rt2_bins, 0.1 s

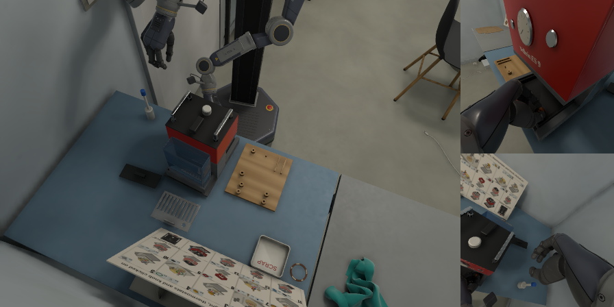R 543 -190 383, 0 0 -100, 94 -35 0, 15, tips 15 31 125, 23 61 126, 6 61 125, -10 40 66, -21 39 59. L 536 -79 48, 50 -29 -81, -50 -87 0, 0, tips 16 -36 125, 17 -57 126, 6 -45 63, -10 -43 56, -22 -41 51. Base. Camera 1184 125 1068, -48 -7 -88, -21 98 4

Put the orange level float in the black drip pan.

0 128 128 128 128 128 128 215 128 128 128 128 128 128 128 128 128 128 128 128 128 128 128 128 128 128 128 128 128 242 128 129 128 128 127 128 128 128 128 128 128 128 128 128 128 128 128 128
